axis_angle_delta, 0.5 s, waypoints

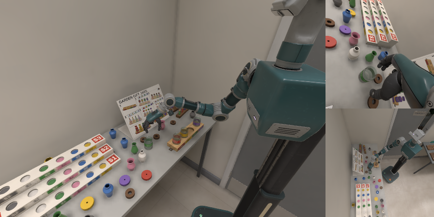R 541 -195 142, -1 1 -100, 91 42 0, 63, tips 15 8 124, 23 86 125, 6 85 125, -10 40 66, -22 39 59. Base. Camera 349 553 780, 15 -84 -53, -98 -19 3

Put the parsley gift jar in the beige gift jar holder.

position: 2.8 1.8 -2.9; rotation: 0.09 -0.99 -0.12 0.4; gripper: 6.2; thumb: 0.0 0.0 0.0; index: 0.0 0.0 0.0; middle: 0.0 0.1 0.0; ring: 0.0 0.1 0.0; little: 0.0 0.0 0.0
base: 0.0 0.0 0.0
